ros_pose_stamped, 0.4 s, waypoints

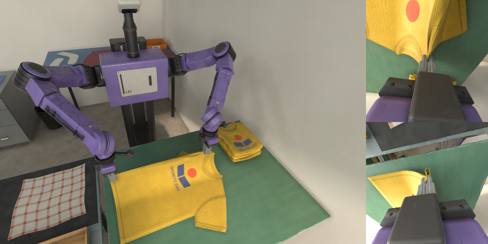R 526 -206 91, 0 0 -100, -100 -1 0, 4. L 523 231 90, 0 0 -100, -100 -1 0, 4. Base. Camera 1051 -118 789, -71 29 -64, 36 93 4
right_pose: {position: {x: 0.5263, y: -0.2064, z: 0.0905}, orientation: {x: -0.711, y: 0.703, z: -0.002, w: 0.000}}
right_gripper: {position: 0.0039}
left_pose: {position: {x: 0.5234, y: 0.2313, z: 0.0900}, orientation: {x: -0.709, y: 0.705, z: -0.001, w: 0.000}}
left_gripper: {position: 0.0043}
base: {forward: 0.0000, left: 0.0000, turn_left: 0.000}

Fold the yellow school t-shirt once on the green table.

right_pose: {position: {x: 0.5203, y: -0.2064, z: 0.1501}, orientation: {x: -0.707, y: 0.707, z: 0.000, w: 0.001}}
right_gripper: {position: 0.0015}
left_pose: {position: {x: 0.5182, y: 0.2309, z: 0.1508}, orientation: {x: -0.709, y: 0.705, z: 0.000, w: -0.001}}
left_gripper: {position: 0.0011}
base: {forward: 0.0002, left: 0.0000, turn_left: 0.000}
